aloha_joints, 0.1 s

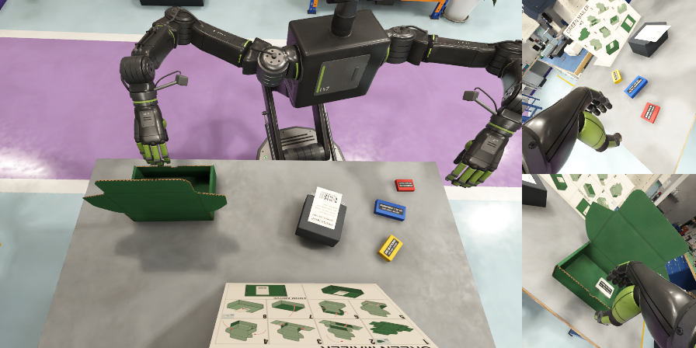R joints 75 129 -60 105 113 -67 -16, 229 -589 953, 2 -1 -100, 100 -9 2, 64, tips 15 7 125, 21 86 126, 4 86 125, -13 86 122, -27 88 109. L joints 103 56 -82 101 101 -70 0, 492 194 953, 0 0 -100, -69 73 0, 51, tips 15 -14 124, 21 -80 125, 4 -80 125, -13 -80 121, -28 -83 109. Torso joints 251. Base. Camera 729 -443 1657, -45 13 -89, 25 97 2
[1.806, 0.980, -1.433, 1.760, 1.765, -1.220, 0.008, 0.53, 0.015, -0.014, 0.124, 0.021, -0.080, 0.125, 0.004, -0.080, 0.125, -0.013, -0.080, 0.121, -0.028, -0.083, 0.109, 1.303, 2.254, -1.048, 1.831, 1.979, -1.176, -0.271, 0.66, 0.015, 0.007, 0.125, 0.021, 0.086, 0.126, 0.004, 0.086, 0.125, -0.013, 0.086, 0.122, -0.027, 0.088, 0.109, 0.251, 0.000, 0.000, 0.000]

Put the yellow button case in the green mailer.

[1.806, 0.980, -1.433, 1.761, 1.764, -1.220, 0.008, 0.54, 0.015, -0.013, 0.124, 0.021, -0.080, 0.125, 0.004, -0.080, 0.125, -0.013, -0.080, 0.121, -0.028, -0.083, 0.109, 1.288, 2.260, -1.004, 1.982, 1.977, -1.152, -0.161, 0.66, 0.015, 0.007, 0.124, 0.021, 0.085, 0.126, 0.004, 0.086, 0.125, -0.013, 0.087, 0.122, -0.027, 0.088, 0.109, 0.251, 0.000, 0.000, 0.000]
